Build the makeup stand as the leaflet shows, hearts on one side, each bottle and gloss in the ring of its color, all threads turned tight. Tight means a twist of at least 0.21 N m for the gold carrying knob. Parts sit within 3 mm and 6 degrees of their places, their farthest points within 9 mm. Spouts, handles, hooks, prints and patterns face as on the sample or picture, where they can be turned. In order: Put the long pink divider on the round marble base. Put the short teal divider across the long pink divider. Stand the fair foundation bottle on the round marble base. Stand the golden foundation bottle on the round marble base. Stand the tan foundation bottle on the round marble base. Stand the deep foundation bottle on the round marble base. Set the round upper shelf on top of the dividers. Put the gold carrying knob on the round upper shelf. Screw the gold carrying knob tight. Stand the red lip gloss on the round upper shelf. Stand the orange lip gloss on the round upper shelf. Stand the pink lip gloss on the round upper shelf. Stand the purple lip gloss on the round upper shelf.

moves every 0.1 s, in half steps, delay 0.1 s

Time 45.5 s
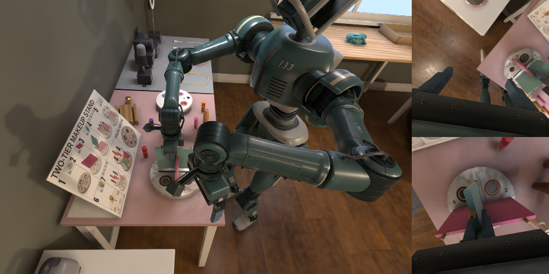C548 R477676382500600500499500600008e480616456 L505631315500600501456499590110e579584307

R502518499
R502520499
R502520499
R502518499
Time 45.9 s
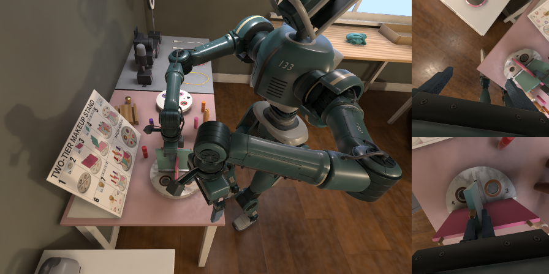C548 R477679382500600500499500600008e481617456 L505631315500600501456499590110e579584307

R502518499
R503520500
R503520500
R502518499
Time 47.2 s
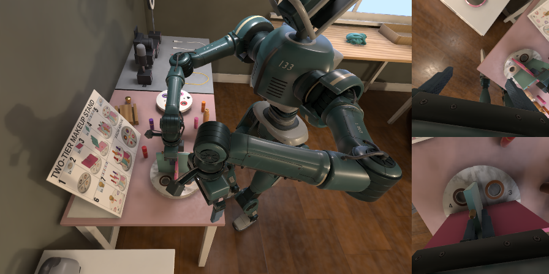C548 R477685382500600500499500600008e482620455 L505631315500600501456499590110e579584307

R503524500
R503522500
R503518500
hold
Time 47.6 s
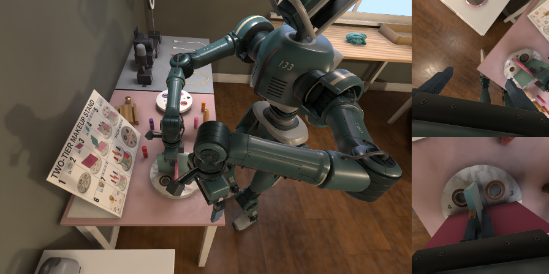C548 R477687382500600500499500600008e482621455 L505631315500600501456499590110e579584307

hold
R503526500
R503534500
hold
R501536502
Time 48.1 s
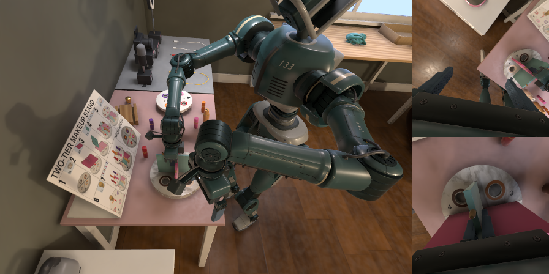C548 R477687382500600500499500600008e482621455 L505631315500600501456499590110e579584307

hold
hold
R503538500
R503540500
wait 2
R501530502
R501518502
R503508500
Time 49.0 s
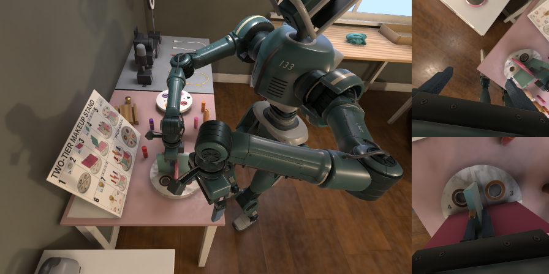C548 R477687382500600500499500600008e482621455 L505631315500600501456499590110e579584307

R503500500
R503498500
hold
hold
R502498499502500499510
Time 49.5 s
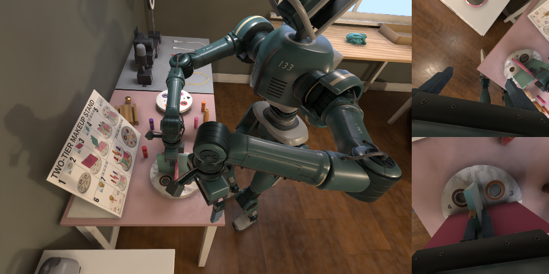C548 R477687382500600500499500600008e482621455 L505631315500600501456499590110e579584307

hold
hold
R500502503
hold
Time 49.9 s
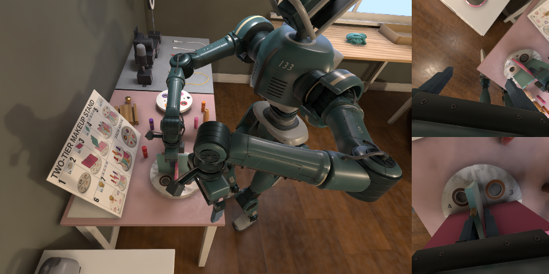C548 R477687381500600500499500600018e482621455 L505631315500600501456499590110e579584307

hold
hold
R500482500
R499462498
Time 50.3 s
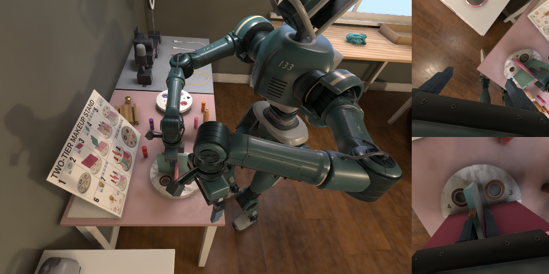C548 R477687382500600501499499600018e482621455 L505631315500600501456499590110e579584307

R499438498
R501424502
R505418506500498500500
R513424518502496499524
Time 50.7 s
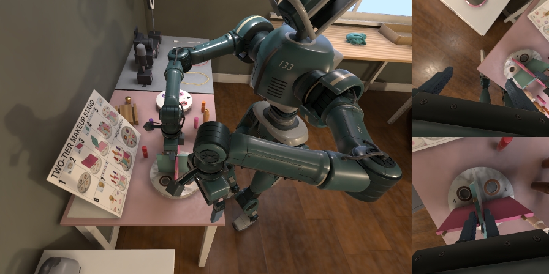C548 R477672382500600500499500600018e480615456 L505631315500600501456499590110e579584307

R528444542502494499500
R544470564500490500500
R555492579500488500500
R560508583499486498500
